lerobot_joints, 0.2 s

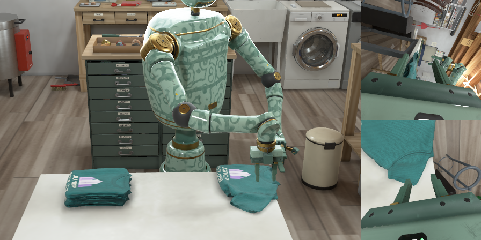R joints 54 25 -52 69 86 -107 -65, 548 -214 891, 3 4 -100, 76 64 5, 48. L joints 41 29 -99 64 -105 -50 96, 467 71 810, 65 -76 -9, 6 -7 100, 59. Torso joints 405. Base. Camera 1360 -1685 1803, -59 71 -38, 77 64 1
{"right_j1.pos": 54.1, "right_j2.pos": 24.9, "right_j3.pos": -52.2, "right_j4.pos": 68.8, "right_j5.pos": 85.8, "right_j6.pos": -107.4, "right_j7.pos": -64.8, "right_grip.pos": 43, "left_j1.pos": 40.7, "left_j2.pos": 29.2, "left_j3.pos": -98.8, "left_j4.pos": 64.4, "left_j5.pos": -105.2, "left_j6.pos": -49.6, "left_j7.pos": 95.8, "left_grip.pos": 53, "t1.pos": 405.2, "forward.pos": 0.0, "left.pos": 0.0, "turn_left.pos": 0.0}

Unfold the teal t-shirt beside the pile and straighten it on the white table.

{"right_j1.pos": 54.1, "right_j2.pos": 24.9, "right_j3.pos": -52.2, "right_j4.pos": 68.8, "right_j5.pos": 85.8, "right_j6.pos": -107.4, "right_j7.pos": -64.9, "right_grip.pos": 43, "left_j1.pos": 39.9, "left_j2.pos": 27.5, "left_j3.pos": -98.9, "left_j4.pos": 61.6, "left_j5.pos": -105.6, "left_j6.pos": -51.2, "left_j7.pos": 96.9, "left_grip.pos": 53, "t1.pos": 405.2, "forward.pos": 0.1, "left.pos": -0.1, "turn_left.pos": 0.0}
